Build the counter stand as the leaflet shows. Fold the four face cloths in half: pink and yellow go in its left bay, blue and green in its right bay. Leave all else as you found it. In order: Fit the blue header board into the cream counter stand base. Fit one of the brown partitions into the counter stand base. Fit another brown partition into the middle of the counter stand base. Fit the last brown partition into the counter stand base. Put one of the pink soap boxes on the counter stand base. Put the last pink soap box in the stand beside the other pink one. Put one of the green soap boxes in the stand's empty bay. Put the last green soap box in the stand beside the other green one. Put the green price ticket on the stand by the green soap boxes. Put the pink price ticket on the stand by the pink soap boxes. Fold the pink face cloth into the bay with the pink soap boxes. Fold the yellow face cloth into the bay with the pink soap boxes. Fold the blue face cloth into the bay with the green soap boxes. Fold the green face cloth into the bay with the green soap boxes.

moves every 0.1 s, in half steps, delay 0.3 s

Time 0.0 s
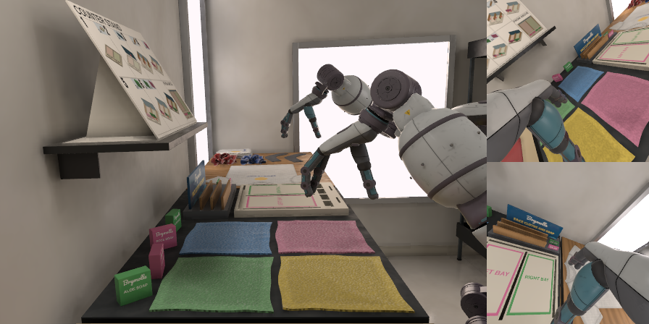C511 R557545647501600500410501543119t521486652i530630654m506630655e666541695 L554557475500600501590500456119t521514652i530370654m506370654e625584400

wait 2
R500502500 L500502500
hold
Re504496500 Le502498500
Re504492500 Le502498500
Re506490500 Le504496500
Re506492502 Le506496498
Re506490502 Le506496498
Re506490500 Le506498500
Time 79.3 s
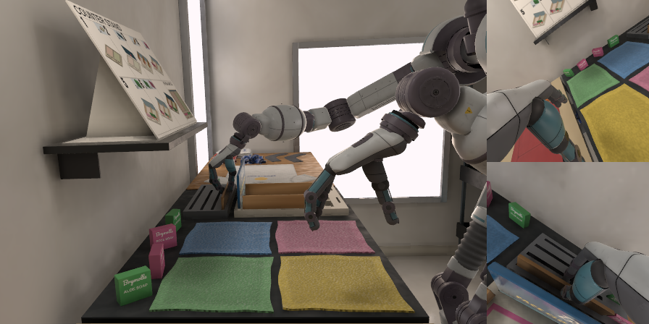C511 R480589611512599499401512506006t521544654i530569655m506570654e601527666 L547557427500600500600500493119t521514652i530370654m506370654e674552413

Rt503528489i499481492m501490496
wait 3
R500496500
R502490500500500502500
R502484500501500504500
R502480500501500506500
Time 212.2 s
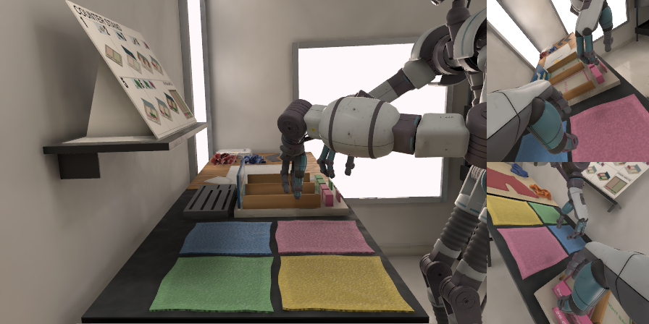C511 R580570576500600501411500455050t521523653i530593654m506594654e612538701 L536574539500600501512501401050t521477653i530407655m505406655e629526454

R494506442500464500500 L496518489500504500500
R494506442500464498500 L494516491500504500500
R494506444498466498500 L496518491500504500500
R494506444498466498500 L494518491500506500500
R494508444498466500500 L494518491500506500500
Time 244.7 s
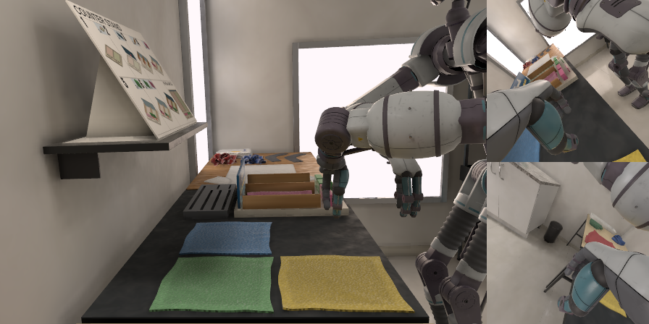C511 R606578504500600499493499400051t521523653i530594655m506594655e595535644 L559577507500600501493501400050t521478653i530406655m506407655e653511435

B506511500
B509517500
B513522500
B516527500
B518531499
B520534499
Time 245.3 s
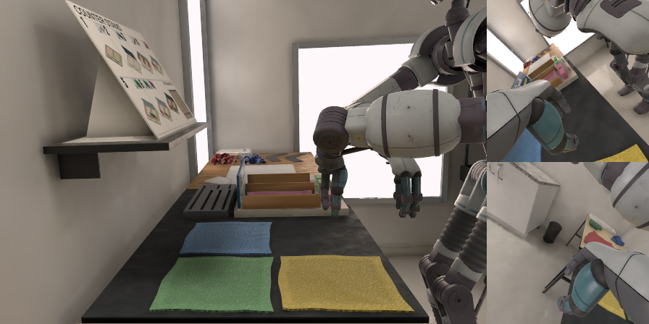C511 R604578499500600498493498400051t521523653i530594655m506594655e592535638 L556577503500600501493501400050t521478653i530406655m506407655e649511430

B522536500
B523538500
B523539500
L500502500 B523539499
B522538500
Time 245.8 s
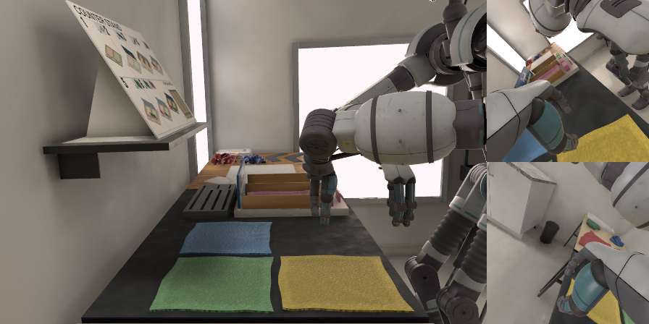C511 R592578483500600498493498400051t521523653i530594655m506594655e580535622 L545577487500600501493501400050t521478653i530406655m506407655e637511413

B521536500
B519533500
B517530499
B515526499
B512521500
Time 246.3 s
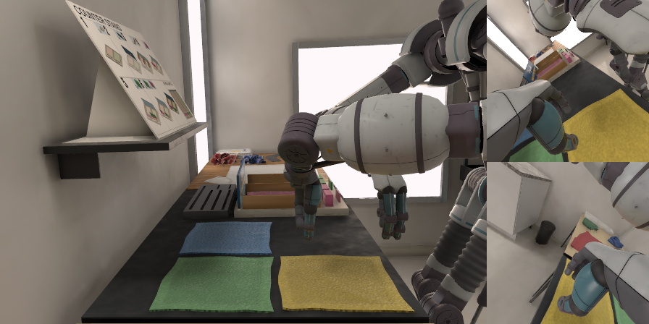C511 R579578465500600499493499400051t521523653i530594655m506594655e568535604 L532578469500600501493501400050t521478653i530406655m506407655e625511395

B509515500
B506509500
hold
hold
hold
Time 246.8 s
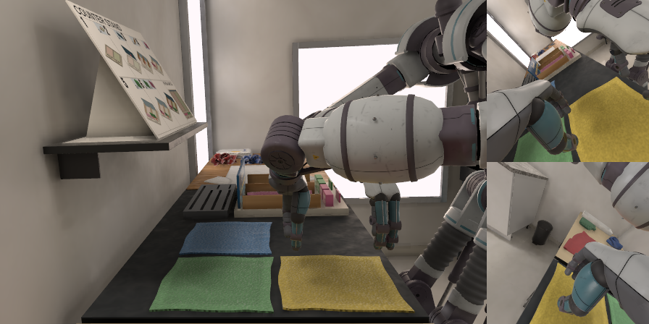C511 R572579454500600499493499400051t521523653i530594655m506594655e562535595 L524578458500600502493502400050t521478653i530406655m506407655e618511386

hold
hold
hold
hold
hold
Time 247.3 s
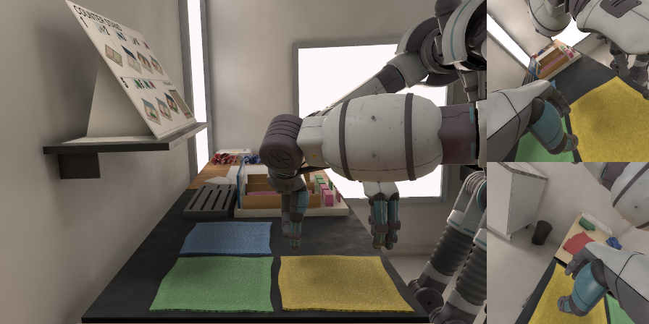C511 R572578455500600498493498400051t521523653i530594655m506594655e562535595 L525577459500600501493501400050t521478653i530406655m506407655e618511386

hold
hold
hold
hold
hold
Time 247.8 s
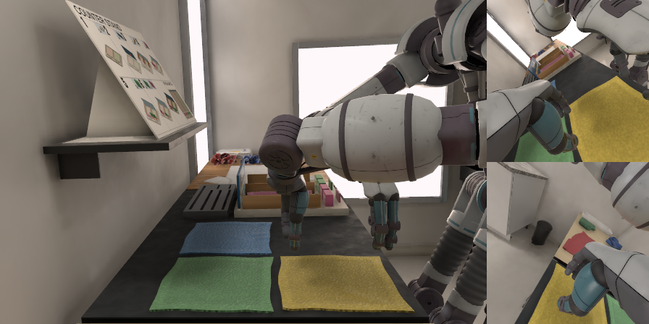C511 R572578454500600499493499400051t521523653i530594655m506594655e561535595 L524577459500600501493501400050t521478653i530406655m506407655e618511386

hold
R500508500 L500508500
R500520500 L500520500
R500532500 L502534498
R500540500 L500540498
R500544500 L502544498
R500546500 L502544498
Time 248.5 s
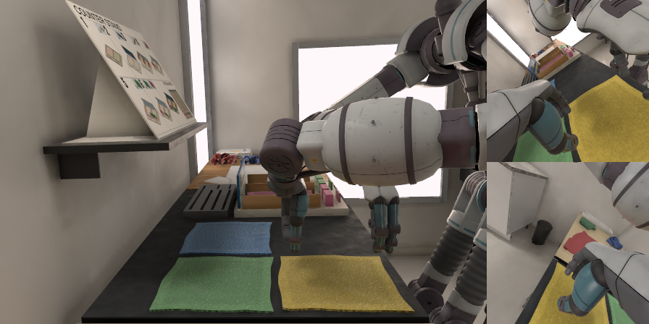C511 R572582454500600499493499400051t521523653i530594655m506594655e563537595 L525581458500600501493501400050t521478653i530406655m506407655e618513387

R502544500 L502544498
R502542502 L500544498
R500538502 L502540500
R500532500 L502532498
R500524500 L500524500
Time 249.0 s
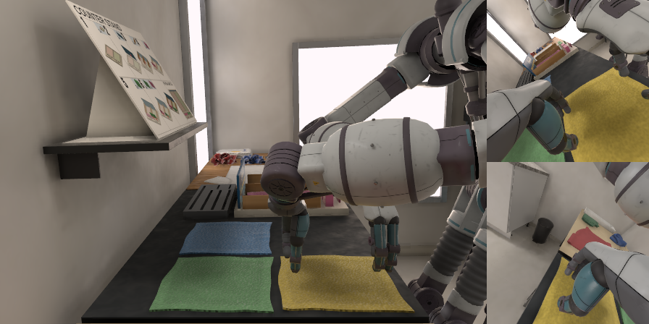C511 R572593454500600499493499400051t521523653i530594655m506594655e566542595 L525592458500600501493501400050t521478653i530406655m506407655e618517389

R500518500 L500520500
R500514500 L500514500
R500512500 L500512500
R502510500 L500510500
R500508500 L500508500
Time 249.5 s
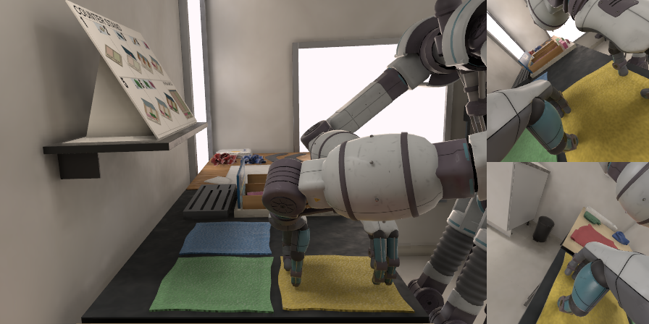C511 R572599454500600499493499400051t521523653i530594655m506594655e568545595 L525598458500600501493501400050t521478653i530406655m506407655e618520390

R500508500 L500506500
R500506500e496496501 L500506500
R500504500
L500502500
L500502500m500499500
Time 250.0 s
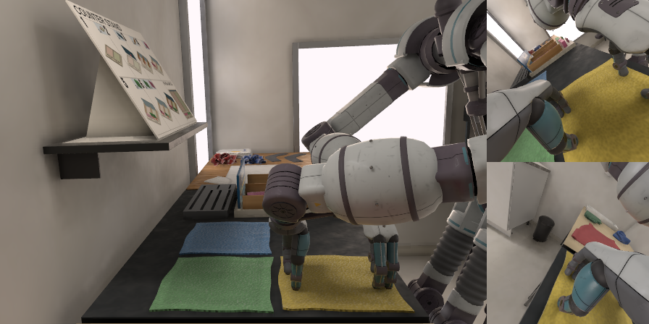C511 R572601454500600498493498400051t521522653i530593655m506594655e568545595 L525600458500600501493501400050t521478653i530406655m506407654e618521390

Rm500500499
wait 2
Rt501500500m501500500
Rt500503501i500496500m500497501 Lt501497500i500504499m500503500
Rt500505501i500494500m500496501 Lt500495500i500506500m500505500
Rt500505500m500495500
Rt500507500i500494500m500494500 Lt500496500i500504500m500505500
Rt500507500i500494500m500494500 Lt500496500i500506500m500505500
Rt500507500i500493500m500494500 Lt500496500i500506500m500505500
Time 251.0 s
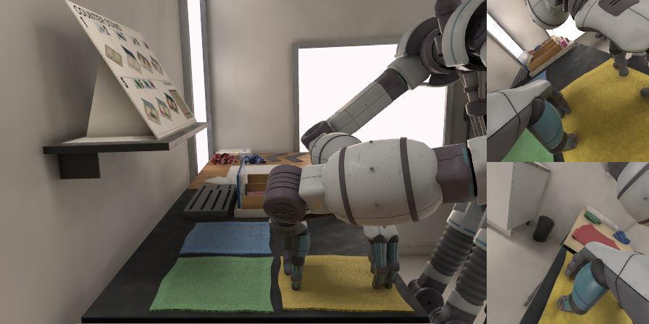C511 R572601454500600498493498400046t521524654i530589655m506590655e568545595 L525600458500600501493501400044t521475653i530411655m506411654e618521390

Rt500508499i500493499m500494499 Lt500495500i500506500m500505500
Rt501508499i500492499m500494499 Lt500495500i500507500m500505500
Rt501508499i500493499m500494499 Lt500495500i500507499m500505500
Rm500495500 Lt500495500i500508499m500505500
Rt500506500i500495500m500496501 Lt500494500i500508500m500505500
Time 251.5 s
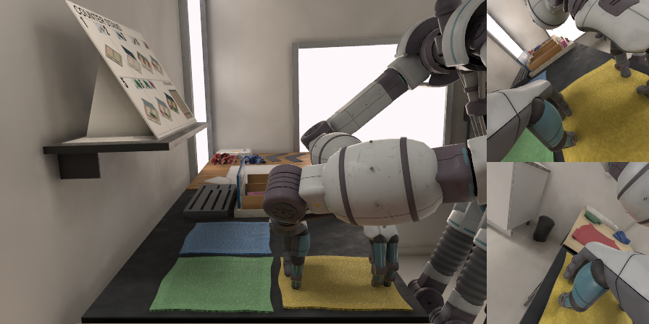C511 R572601454500600498493498400030t521531654i530581655m506582654e568545595 L525600458500600501493501400033t521471653i530417655m506417655e618521390

Rt500506499i500495500m500496500 Lt500494500i500506500m500506500
Rt500507500i500494500m500495500 Lt500493499i500507499m500506499
Rt500507499i500493499m500494499 Lt500493500i500509499m500506500
Rt501502500i500495500m500495500 Lt500493500m500505500
Rt501502499i500498499m500495500 Lt500494500i500507500m500505500
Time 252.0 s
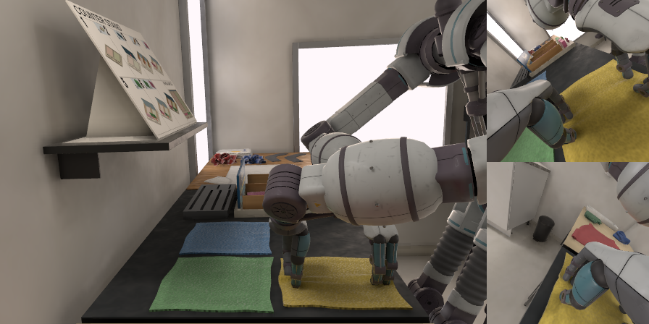C511 R572601454500600498493498400019t521536654i530576655m506575655e568545595 L525600458500600501493501400019t521465654i530425655m506425655e618521390

Rm500495500 Lt500492499i500507499m500506499
Rm500494499 Lt500491499i500507499m500506500
Rm500494500 Lt500496499i500506499m500505500
Rt501505499i500498499m500498499 Lm500505500
Rt501512497i500494498m500497498 Lt500491498m500502499
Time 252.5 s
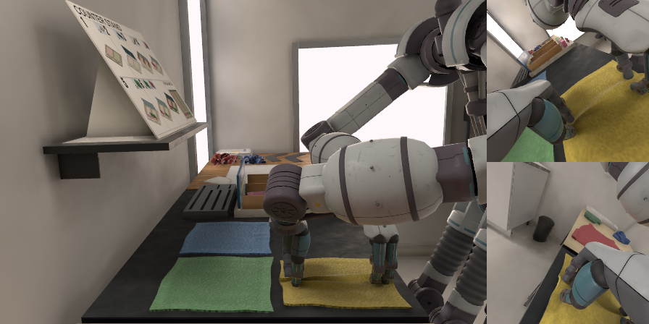C511 R572601454500600498493498400014t521537654i530573655m506569655e568545595 L525600458500600501493501400004t521459654i530435655m506433655e618521390

Rt502518495i500490497m501495497 Lt501484496i500507497m500504497
Rt502517495i500490497m501494497 Lt502477493i499511495m501505496
Lt502477493i499512495m501506497
hold
Rt501512497i499493498
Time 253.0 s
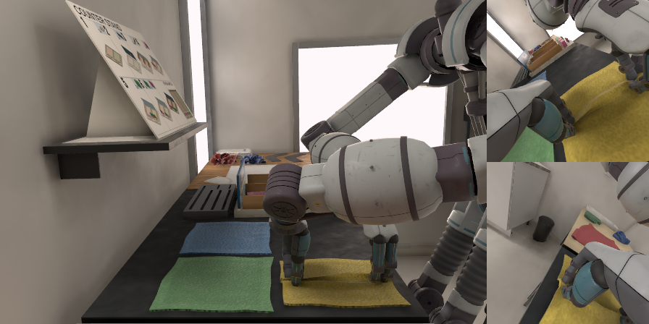C511 R572601454500600498493498400000t522546651i530567653m506566654e568545595 L525600458500600501493501400000t522457654i530437655m506437654e618521390

hold
Rm500494498 Li499513495
Rt502513496i500492497m500493498
Ri500491497
Rm500493497
hold
Rt502514495m501493497
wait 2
R500502502 L498502500
R500500502 L498500500
R500494500i500491497 L498494500
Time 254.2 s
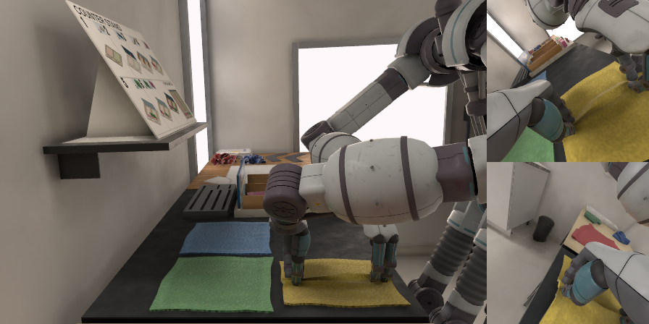C511 R572601454500600498493498400000t522547652i530566654m506564654e568545595 L525600458500600501493501400000t522456654i530437655m506437654e618521390

R502488500 L498488500
R502484500m500493497 L498484500t501479493
R502482500 L500482500
R500482500t502509497 L500482500i499514494
R500482500i499492497 L500484500t502480493
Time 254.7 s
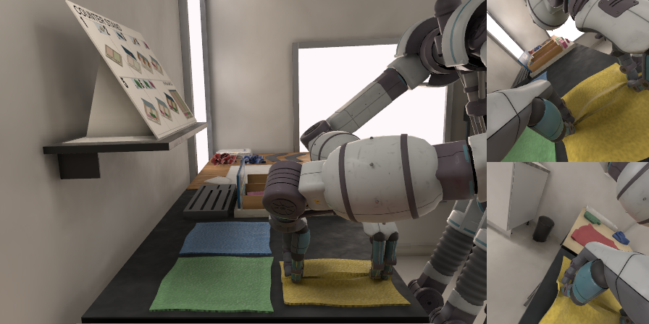C511 R572598454500600499493499400000t521552650i530564653m506560653e567544595 L525598458500600501493501400000t522455654i530436655m506437654e618520390

R500484500 L500484500
R500484500m501497499 L500484500m500505498
R500484500t502510497m500499499 L500484500
R500484500m500499499 L500484500e499486494
R500486500 L500484500
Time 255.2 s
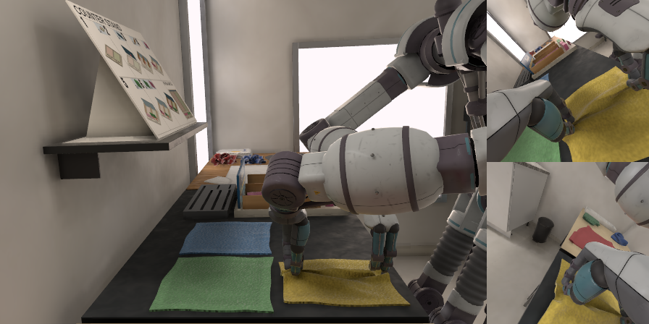C511 R572594454500600499493499400000t521552650i529565654m506560653e566542595 L525593458500600501493501400000t522454654i530436655m506438654e618518389

R500486500t502508497i500492497m500499499 L500486500
R500490500t501500500i500498499m500501500 L500492502
Rt500495501i501501500m500503501 L500494500
Rt500495501
R500500500
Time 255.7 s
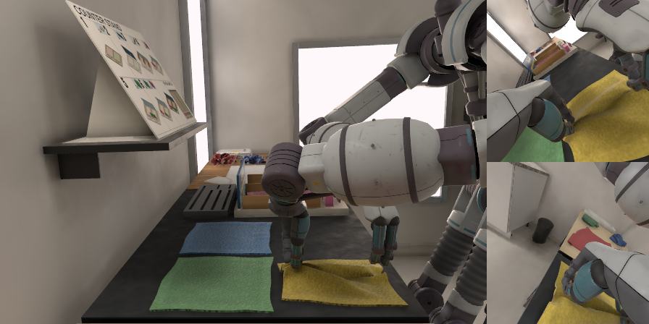C511 R572590454500600498493498400000t521552651i530565654m506561653e565541595 L525590458500600501493501400000t522454654i530436655m506438654e618516388

Rt501500500i500499500m500499500
Rt501508498i499495498m500497499
Rt500496501i500502501m500501501
Rt500498502i500500501
Rt500500502i500499501
hold
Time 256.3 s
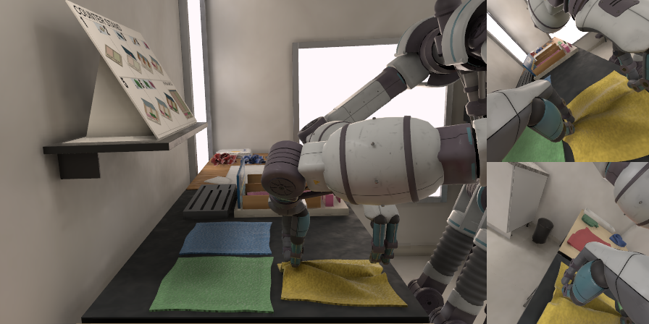C511 R572590454500600499493499400000t521550651i530565653m506562653e565541595 L525589458500600501493501400000t522454654i530436655m506438654e618516388

hold
Rt501508497i499494498m500498499
Rt501507497i499495498m500499499
Rt500493500i500510501m500512501
Rt501479501i500523501m500530502
Rt501472502i500528501m500533501
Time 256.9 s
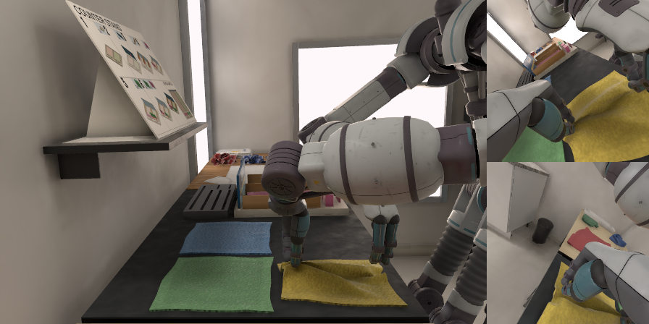C511 R572590454500600499493499400000t521550653i530564655m506563654e565541595 L525589458500600501493501400000t522454654i530436655m506438654e618516388

Rt500474500i500525499m500521499
Rt500485499m500510499
hold
hold
Rt500499500
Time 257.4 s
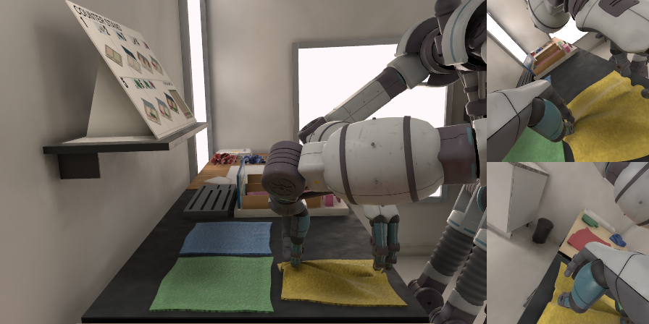C511 R572590454500600499493499400055t522521654i530595655m506597655e565541595 L525589458500600501493501400000t522454654i530436655m506438654e618516388

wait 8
R499504504
R498508509t500497500i500503500m500503500
R497512517
R496514519
R496516519
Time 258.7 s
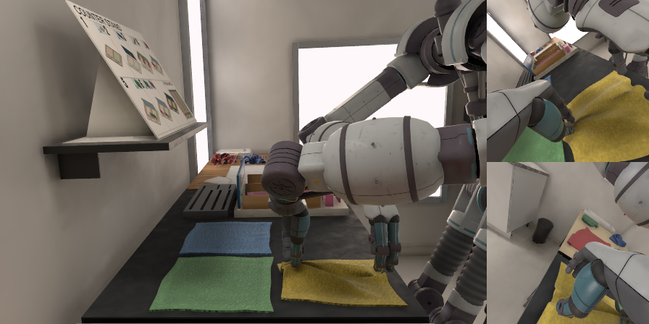C511 R572590455500600499493499400063t521516653i530599654m506600655e565541596 L525589458500600501493501400000t522454654i530436655m506438654e618516388

R497518515
R498520511
R499520506
R498518502
R498518500
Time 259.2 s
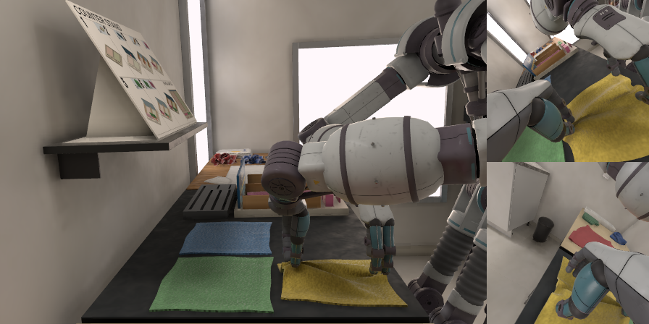C511 R571595459500600498493498400068t521514653i530602654m506602655e566543600 L525589458500600501493501400000t522454654i530436655m506438654e618516388

R500518500
R500516500
R500512500
R500510500
R502508500
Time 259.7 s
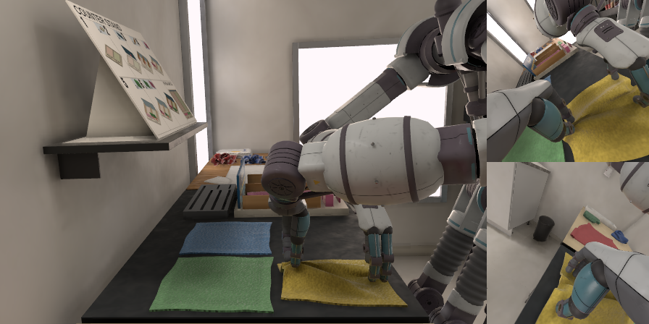C511 R571599460500600499493499400068t521514653i530602654m506602655e568545601 L525589458500600501493501400000t522454654i530436655m506438654e618516388

R500506500
R500504500
hold
hold
Rt500497500i500503500m500503499
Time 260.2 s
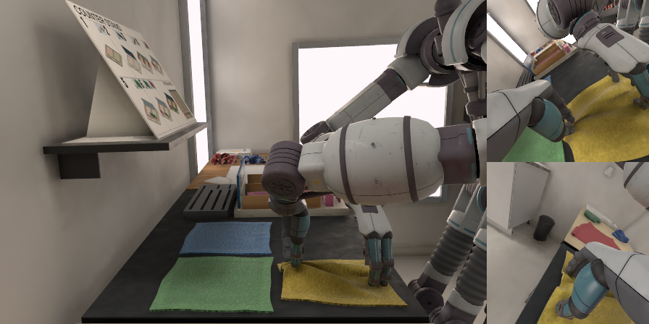C511 R571601460500600498493498400068t521514653i530602654m506602655e568545601 L525589458500600501493501400000t522454654i530436655m506438654e618516388

Rt500493500i500508500m500508499
Rt500488500i500513500m501512500
Rt500483499i500516499m500512500
Rt500480499i500517499m500510501
Rt500480498i500516498m500512500
Rt501485498i500505500m500511500
Rt501491498i500497501m500509499
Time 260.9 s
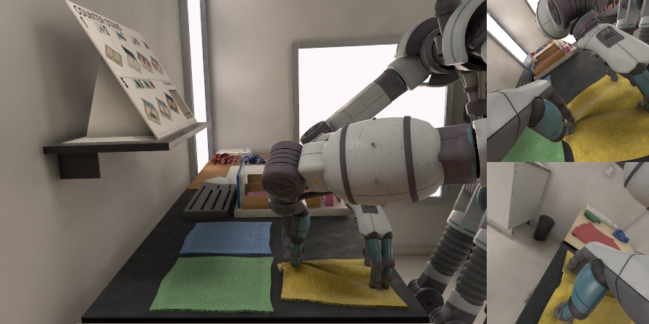C511 R571601459500600499493499400101t521498653i530621654m506617654e568545600 L525589458500600501493501400000t522454654i530436655m506438654e618516388

R500502500t500500501m500502500
Rt500512503i500494501m500497500
Rt500519505i500491502m500493501
Rt500523505i500488503m500491501
Rt500519503
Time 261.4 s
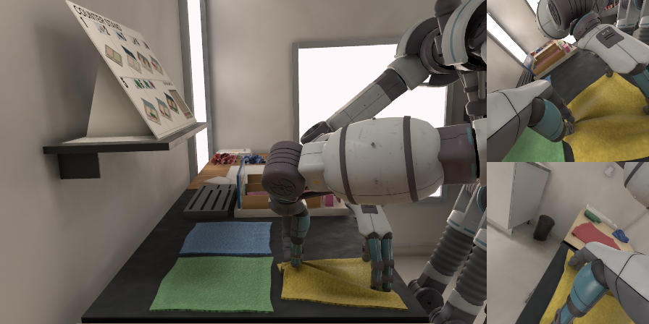C511 R571601460500600498493498400119t522484651i530625654m506626654e568545601 L525589458500600501493501400000t522454654i530436655m506438654e618516388

Rt500512502i500495501m500497500
Rt501506501i500499500
Rt501500500i500502499m500501500
Rt501498499i500503499m500502500
Rt501497499i500504499
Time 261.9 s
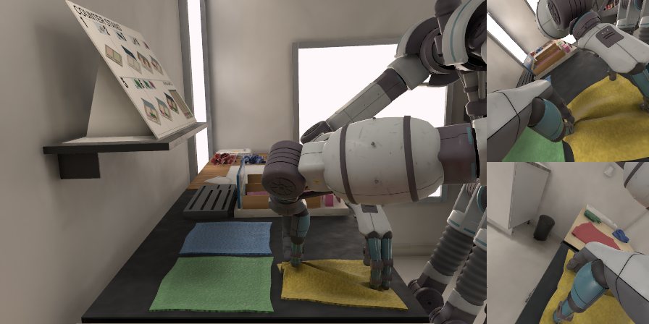C511 R571601460500600499493499400094t521502655i530615657m506617655e568545600 L525589458500600501493501400000t522454654i530436655m506438654e618516388

Rt501496499i500504499
hold
hold
Rt501496499
hold
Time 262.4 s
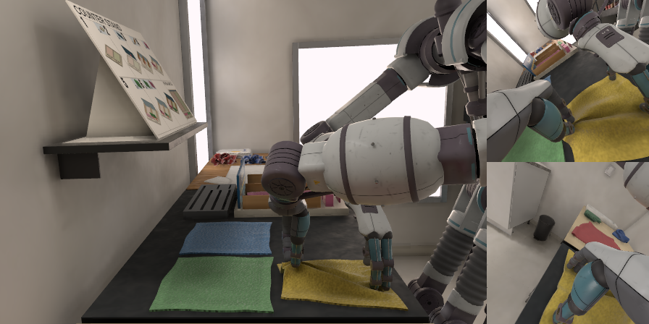C511 R571601460500600499493499400098t521500655i530618656m506618655e568545600 L525589458500600501493501400000t522454654i530436655m506438654e618516388

R500500502i500502499e497494503
R500496502i500501499
R500490500
R500488500
R500486500
R500486500t500497499i500503500m500504499
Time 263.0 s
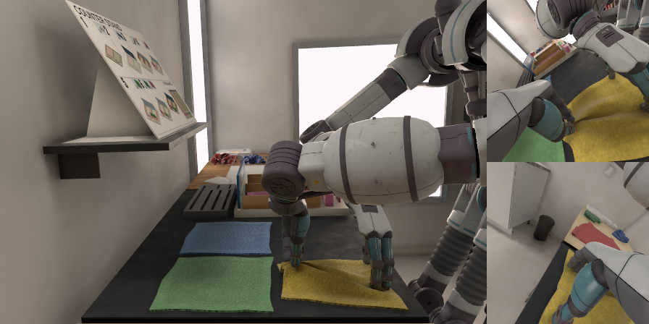C511 R571600460500600499493499400103t522496654i530620654m506619655e567544601 L525589458500600501493501400000t522454654i530436655m506438654e618516388

R500490498
R500494498t500498500
Rm500501500
hold
hold
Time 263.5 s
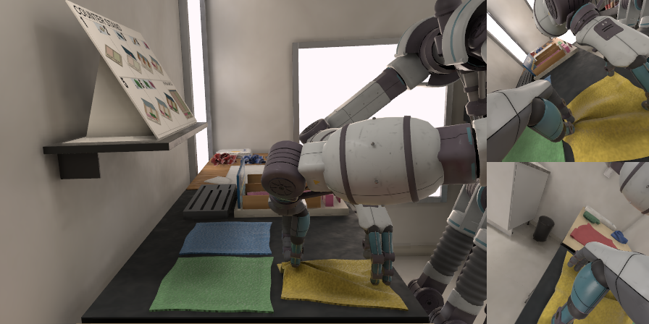C511 R571597460500600499493499400109t521493653i530623654m506623654e567543601 L525589458500600501493501400000t522454654i530436655m506438654e618516388

Rt500502500i500497500m500498500
R500498498t500505500i500494500m500494500
R499496494t500508500i500491500m500491500
R498494492t500510500i500490500m500490500
R501494494t500510500i500490500m500490500
R501494494t500510500i500490500m500489500
R501494494t500510500i500490500m500489500
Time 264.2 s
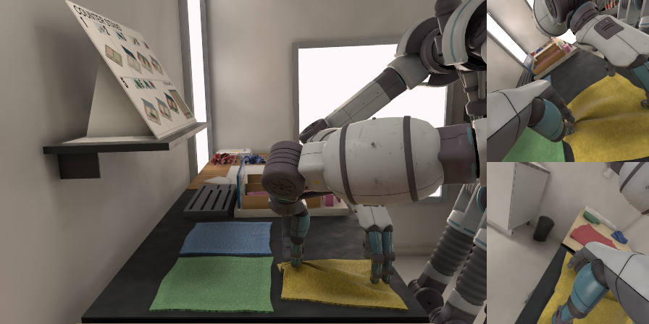C511 R571597459500600498493499400094t522500654i530614654m506615654e567543600 L525589458500600501493501400000t522454654i530436655m506438654e618516388

R498494492t500510500i500489500m500489500
R499494494t500509500i500495500m500495500
R499494494t500502500i500496500m500495500
R501494494t500502500
R501494494t500499500i500499500m500500501
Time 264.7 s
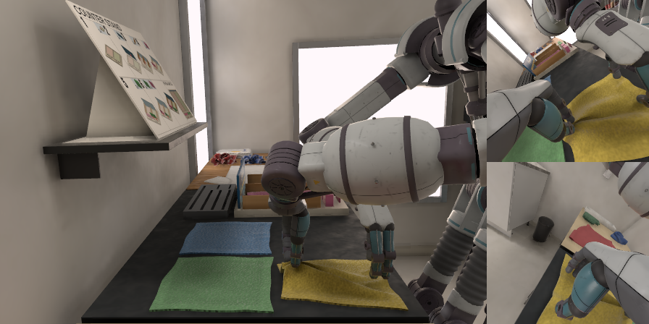C511 R571595457500600499493499400061t522516654i530598654m506598654e566542598 L525589458500600501493501400000t522454654i530436655m506438654e618516388

Rt500505499i500497500m500499500
R500498498t500501500i500499500
Rt500502500i500499500
Ri500501500
hold
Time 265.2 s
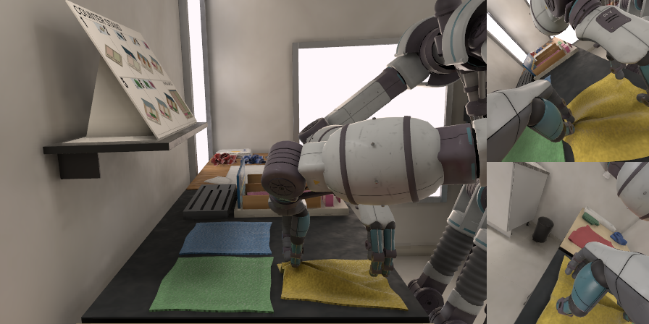C511 R571594456500600499493499400054t522520653i530594654m506595655e566542597 L525589458500600501493501400000t522454654i530436655m506438654e618516388

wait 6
R498502498
R498506498
R496510499
R496514499
R493514497
R493516497
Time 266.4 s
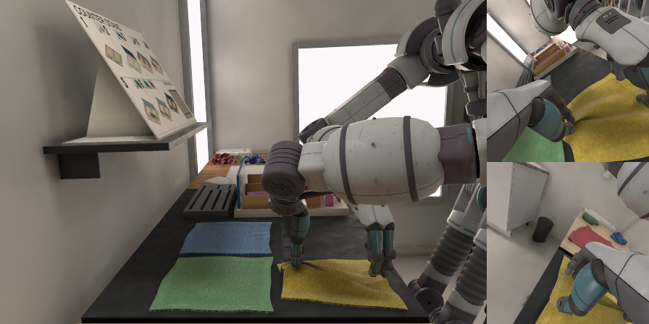C511 R570595456500600499493499400053t522521653i530595654m506595654e566542597 L525589458500600501493501400000t522454654i530436655m506438654e618516388

R494514499
R498514498
R500512500
R500512500
R498510500
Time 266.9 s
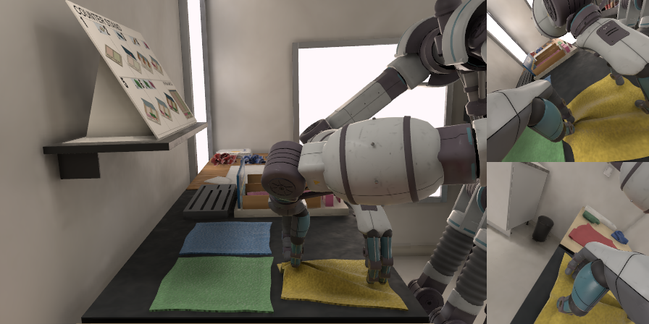C511 R569599455500600499493499400053t522521653i530595654m506595654e567543596 L525589458500600501493501400000t522454654i530436655m506438654e618516388

R500508500
R500506500
R500506500
hold
R500504500t499500500
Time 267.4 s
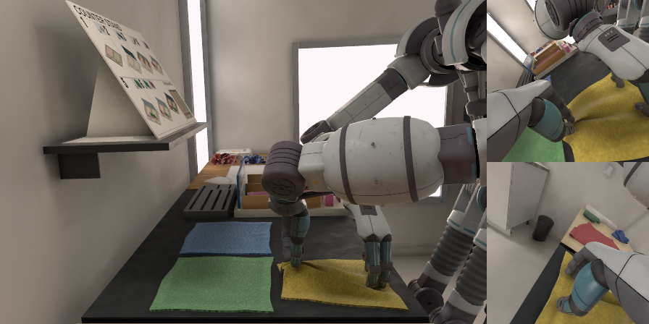C511 R569601455500600499493499400053t522521653i530595654m506595654e568544596 L525589458500600501493501400000t522454654i530436655m506438654e618516388

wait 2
Rt500504500i500497500m500497500
Rt500507500i500493500m500493500
Rt500510500i500490500m500490500
Rt500501500i500489500m500489500
Ri500489500m500489500
Rt500505499i500499499m500499499
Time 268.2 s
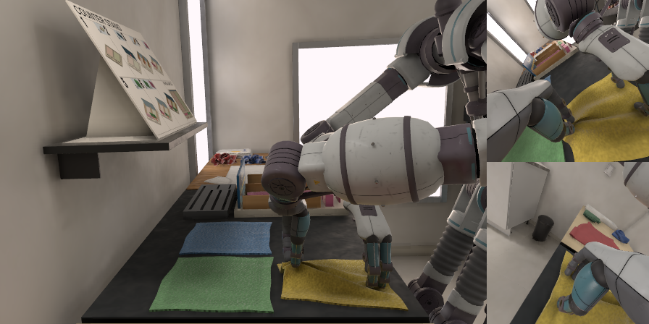C511 R569601455500600499493499400045t521524654i530589655m506589655e568544596 L525589458500600501493501400000t522454654i530436655m506438654e618516388

Rt501514498i500496499m500499499
Rt501521496i500492497m500497498
Rt501520496i500491498
Rt501513497i500493498m500495499
Rt501507498i500495499
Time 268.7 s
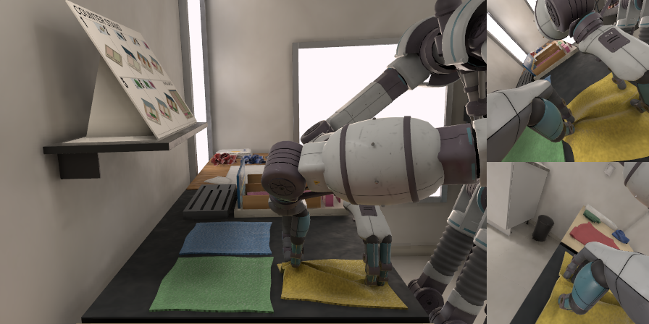C511 R569601455500600499493499400025t522535652i530579653m506582654e568544596 L525589458500600501493501400000t522454654i530436655m506438654e618516388

Rt500505499i500495499m500496500
hold
Rt500505499i500495499m500496499
Ri500495499
Rt500505499i500494499m500497500
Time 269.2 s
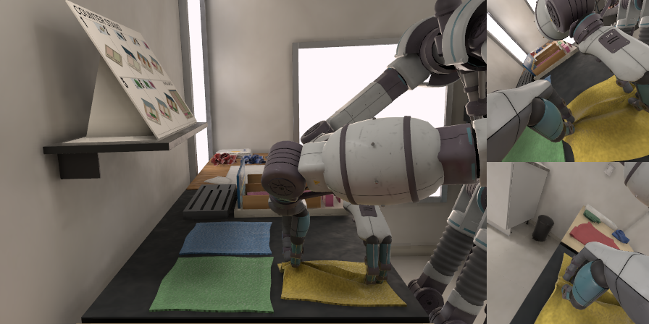C511 R569601455500600498493498400007t523547649i530573652m506576653e568545596 L525589458500600501493501400000t522454654i530436655m506438654e618516388

hold
Rt500503500i500495499
Rt500502500i500496499
Rt500500501i500498500
Rt500501500i499497499m500498500
Rt500507498i499492498m500496500
Rt500509497i500491497m500496499
Rt501509497m500496499
Rt501510497i500491497m500496499
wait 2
